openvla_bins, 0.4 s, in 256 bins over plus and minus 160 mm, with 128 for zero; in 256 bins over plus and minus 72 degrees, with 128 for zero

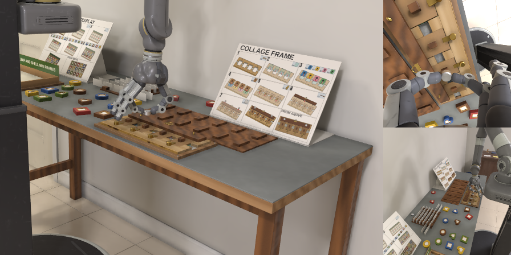R -146 -47 1593, -13 95 29, -91 0 -41, 20, tips 0 -24 157, 30 103 173, 0 19 159, -30 101 173. Base. Camera 539, 6 -95 -32

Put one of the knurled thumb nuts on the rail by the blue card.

128 128 128 128 128 128 9 128 128 128 128 128 128 128 128 128 128 128 128 128 128 149
